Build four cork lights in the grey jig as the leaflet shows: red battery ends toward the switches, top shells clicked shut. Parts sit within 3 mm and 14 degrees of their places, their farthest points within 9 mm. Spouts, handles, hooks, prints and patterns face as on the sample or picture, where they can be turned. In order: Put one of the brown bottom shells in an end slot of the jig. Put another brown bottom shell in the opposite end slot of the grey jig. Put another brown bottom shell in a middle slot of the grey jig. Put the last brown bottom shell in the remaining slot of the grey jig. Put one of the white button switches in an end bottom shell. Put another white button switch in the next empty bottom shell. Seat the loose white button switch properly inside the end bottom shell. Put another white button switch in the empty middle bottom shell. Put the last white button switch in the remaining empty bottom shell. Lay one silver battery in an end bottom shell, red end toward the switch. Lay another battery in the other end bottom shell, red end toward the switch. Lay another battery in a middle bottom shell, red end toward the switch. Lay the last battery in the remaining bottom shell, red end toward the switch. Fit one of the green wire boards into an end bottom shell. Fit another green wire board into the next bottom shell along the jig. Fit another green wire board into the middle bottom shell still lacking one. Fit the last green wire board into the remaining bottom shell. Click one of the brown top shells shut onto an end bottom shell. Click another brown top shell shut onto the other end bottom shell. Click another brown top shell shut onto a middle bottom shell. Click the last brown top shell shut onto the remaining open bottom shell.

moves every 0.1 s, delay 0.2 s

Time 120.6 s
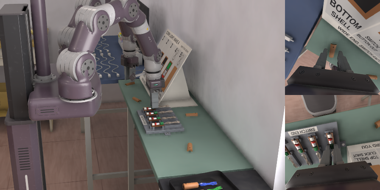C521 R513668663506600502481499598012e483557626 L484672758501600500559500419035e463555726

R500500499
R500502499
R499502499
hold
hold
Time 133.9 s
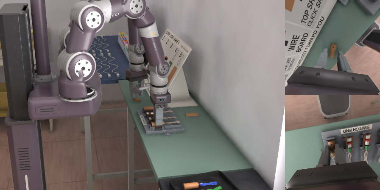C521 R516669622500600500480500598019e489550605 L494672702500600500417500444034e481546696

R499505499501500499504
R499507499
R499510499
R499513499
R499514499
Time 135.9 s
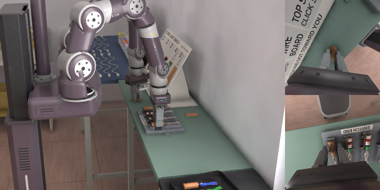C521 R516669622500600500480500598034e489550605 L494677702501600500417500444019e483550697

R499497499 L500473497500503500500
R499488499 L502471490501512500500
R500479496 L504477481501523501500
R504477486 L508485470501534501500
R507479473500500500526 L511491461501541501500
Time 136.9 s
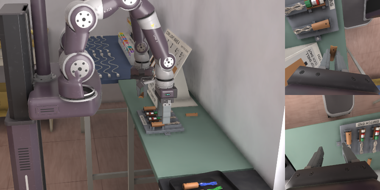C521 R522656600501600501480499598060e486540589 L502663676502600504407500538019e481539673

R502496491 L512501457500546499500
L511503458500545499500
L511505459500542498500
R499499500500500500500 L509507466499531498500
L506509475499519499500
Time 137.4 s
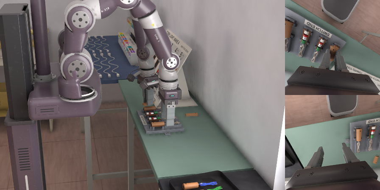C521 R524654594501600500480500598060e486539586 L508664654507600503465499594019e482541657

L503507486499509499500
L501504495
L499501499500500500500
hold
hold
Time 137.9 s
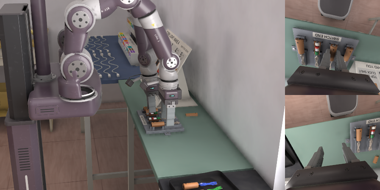C521 R524654594501600500479500598060e486539586 L510667647508600501482500598019e484544653

hold
hold
L499500501
R499499501 L499500502
hold
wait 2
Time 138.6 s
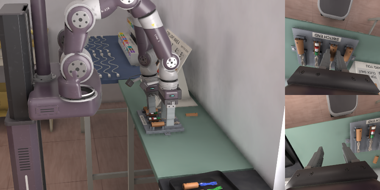C521 R524654594501600500479500598060e486539586 L510667647508600501481500598019e484544653

L499501500500499500500
L499503501
L499504501500499499500
L499504500
L500502500500500500500
L500501501500500502500
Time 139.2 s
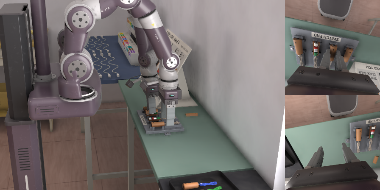C521 R524654594501600500479500598060e486539586 L510669647508600502480500598019e485545653

L500502502500500505500
L499503501499500507500
L499502500498500505500
hold
hold
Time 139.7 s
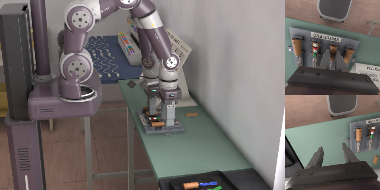C521 R524654594501600500480500598060e486539586 L511669647501600501480500598019e487547654

hold
L499504501500500500492
L499507501
L499510501
L498513501501500500504
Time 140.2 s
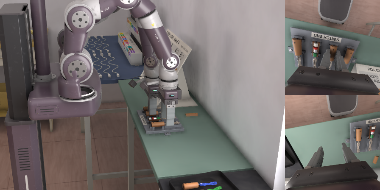C521 R524654594501600500479500598060e486539586 L511670647501600500480500598019e488547654

L498514501
L498515501
hold
hold
L499515501
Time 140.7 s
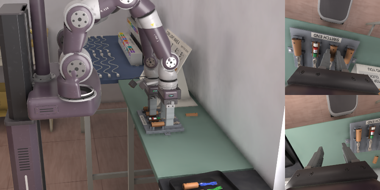C521 R524654594501600500479500598060e486539586 L511670647500600500480500598019e488547654

hold
hold
L499508501
L499503501
L499501501
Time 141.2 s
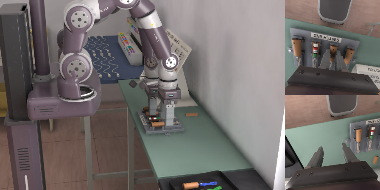C521 R523654594501600500479500598060e486539586 L511670647500600500480500598019e488547654

L499500501500500499515
hold
hold
L499499500
L499497500
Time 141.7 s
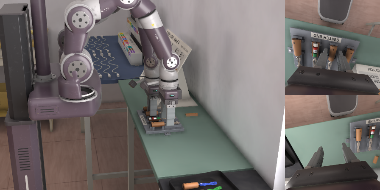C521 R524654594501600500480500598060e485539586 L511670647500600500480500598034e487547654

L500492500
L503487501
L514486504500501500500
L528488508500503500500
L545492512500504500500
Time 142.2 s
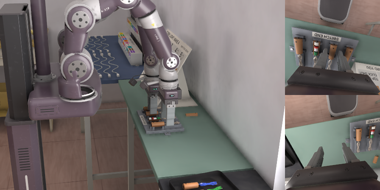C521 R524654594501600500479500598060e485539586 L512666647501600500480500598034e486544655

L559496515500505500500
L564503517500506500500
L563509517500505499500
L552515514500504499500
L537518510
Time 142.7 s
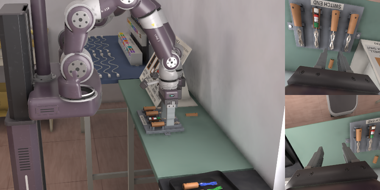C521 R524654594501600500480500598060e485539586 L540665655499600500489500599034e496556662

L520514505500501499500
L507508502
L501503500
hold
hold
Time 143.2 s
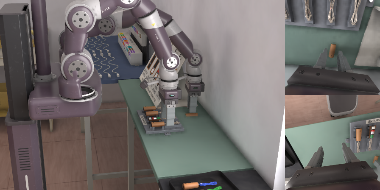C521 R524654594501600500479500598060e485539586 L554671658499600500492500600034e502568663

hold
L499504501
L499508501
L499509500
L499509500
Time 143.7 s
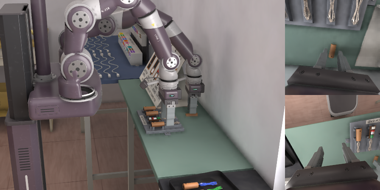C521 R524654594501600500479500598060e485539586 L554673658500600500492500600034e502569663

L499506500
L499503500500500499482
L499501500
hold
hold
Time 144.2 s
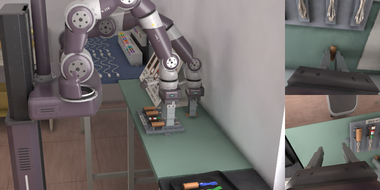C521 R524654594501600500479500598060e485539586 L554676658501600500492500600019e503571663

L499498500
L499486500500501500500
L498474500500503500500
L493471497500514501500
L488476494500526501500
L483484490500538501500
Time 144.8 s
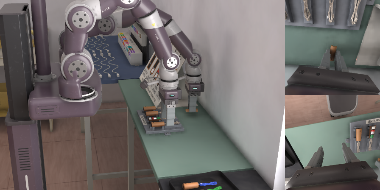C521 R524654594501600500479500598060e485539586 L553668658500600500501500600019e501564663

L478491487500547502500
L476495486501552502500
L476497486501552501500
L475499486501552501500
L475499486501552501500
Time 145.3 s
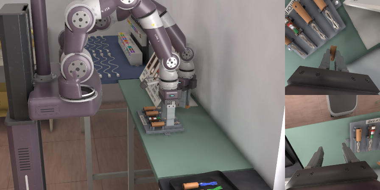C521 R524654594501600500480500598060e485539586 L542663651499600502575500566019e495556659

L475499487502552501500
L475499486502552500500
L475500486501552500500
L475500486501552500500
L475499487501552500500
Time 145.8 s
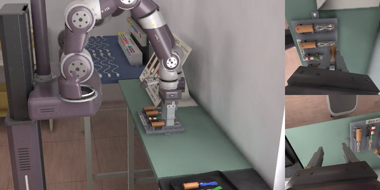C521 R524654594501600500479500598060e485539586 L529663643502600505597499475019e489549652

L475499486501552499500
L476501486500551499500
L477503487500547499500
L481506490500534499500
L485508493500521499500
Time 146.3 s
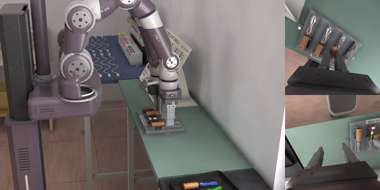C521 R524654594501600500479500598060e486539586 L517664636508600503537499407019e483545647

L491506496500510500500
hold
L499501500
L499500501
hold
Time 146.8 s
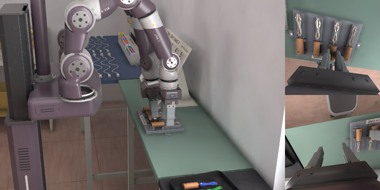C521 R524654594501600500479500598060e486539586 L513667633509600501518500402019e482546645

hold
L498501500499500501500
L498503500498500502500
L498504500
L499504500
L500502500499500501500
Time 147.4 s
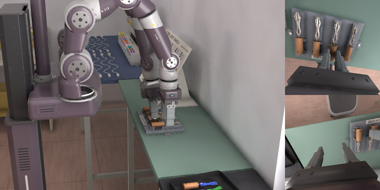C521 R524654594501600500479500598060e486539586 L512668634507600500518498402019e484547645

L500501501499500502500
L500502501499499504500
L500503501499499506500
L499503500499500505500
hold
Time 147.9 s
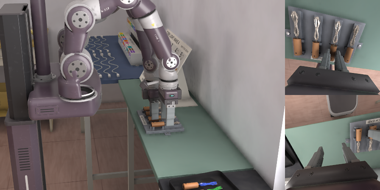C521 R524654594501600500479500598060e486539586 L513669634502600498519498402019e486549646

hold
L499505500500500500504
L499508500
L499510500
L499513500
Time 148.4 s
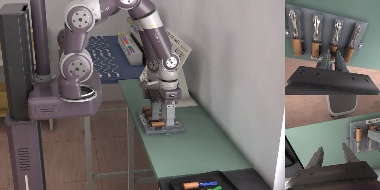C521 R524654594501600500479500598060e486539586 L513669633498600498519498402019e486549646

L499514500
hold
L499515500
hold
hold
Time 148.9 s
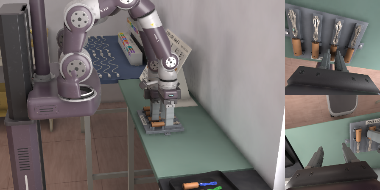C521 R523654594501600500479500598060e486539586 L513670634497600498519498402019e487550646

L499508500
L499503500
L499501500
L499500500500500499516
hold
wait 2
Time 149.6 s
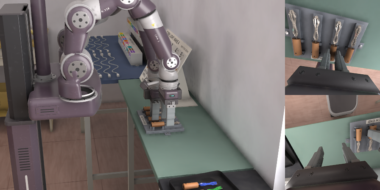C521 R524654594501600500480500598060e485539586 L513670634498600498519498402035e486549646

L499496500
L499482500
L498468501
L493464503
L488467506501500499540
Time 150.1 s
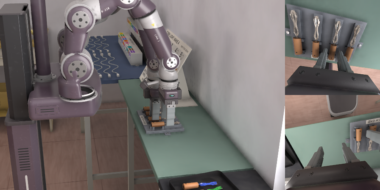C521 R524654594501600500479500598060e485539586 L513665633499600498519498402035e483544648

L481472509501500499540
L477476510501500499534
L479481509
L483485508501500500500
L489490505
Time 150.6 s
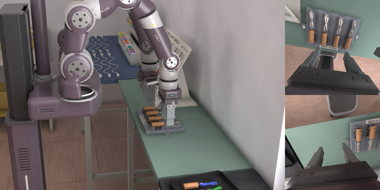C521 R524654594501600500479500598060e486539586 L505649637501600499519498402080e470532652

L495494502
hold
L499499500
hold
hold
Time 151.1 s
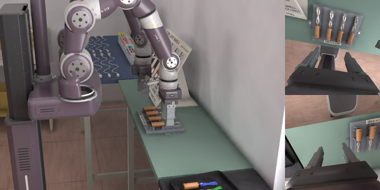C521 R524654594501600500479500598060e486539586 L501646639501600499519499402080e467529654

hold
hold
hold
hold
hold
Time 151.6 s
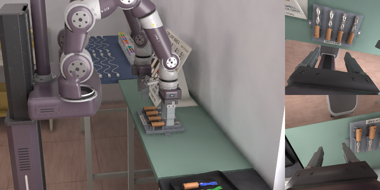C521 R524654594501600500479500598060e486539586 L501646639501600499519499402080e467529654

hold
hold
hold
hold
hold
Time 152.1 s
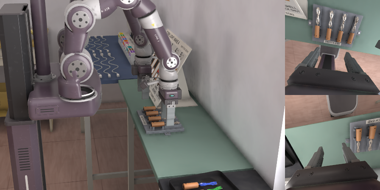C521 R524654594501600500479500598060e486539586 L501646639501600499519499402080e467529654

done
